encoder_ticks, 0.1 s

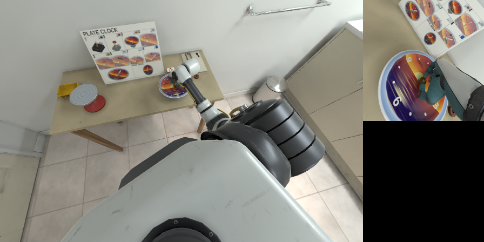R joints 12 18 97 23 -73 -7, 507 -316 887, 0 0 -100, 99 16 0, 8, tips 17 30 107, 18 62 108, 7 44 68, -10 40 60, -21 40 55. Torso joints 424. Base. Head -35 65. Camera 43 -40 1505, 34 -24 -91, -57 -82 0
2190,2257,3154,2314,1223,1969,8,17,30,107,18,62,108,7,44,68,-10,40,60,-21,40,55,424,0,0,2048,1650,2787

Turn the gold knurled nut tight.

2188,2149,3144,2008,1210,2280,0,19,38,103,20,52,104,7,44,66,-10,40,59,-21,40,54,424,0,0,2048,1652,2786
